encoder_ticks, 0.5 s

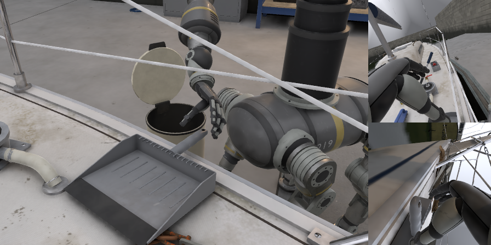R joints 36 18 -81 66 -15 11 -22, 452 85 68, 72 38 -58, -45 89 4, 81, tips 12 -9 103, 18 86 105, 3 89 105, -10 90 102, -24 87 86. L joints 22 37 17 115 93 -88 -14, 485 244 482, -6 -54 -84, -71 61 -35, 81, tips 13 10 103, 18 -89 104, 3 -89 105, -11 -90 102, -24 -88 86. Torso joints 239. Camera 796 717 527, -37 -77 -52, -90 43 0
2452,2253,1126,2797,1874,2171,1799,81,12,-9,103,18,86,105,3,89,105,-10,90,102,-24,87,86,2293,2464,2242,3362,3105,1046,1888,81,13,10,103,18,-89,104,3,-89,105,-11,-90,102,-24,-88,86,239

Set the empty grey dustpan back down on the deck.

2348,2385,1156,3027,1846,2084,1761,81,12,-11,103,18,89,104,3,90,105,-10,90,102,-24,88,86,2293,2464,2241,3362,3105,1046,1889,81,13,10,103,18,-89,104,3,-89,105,-11,-90,102,-24,-88,86,239
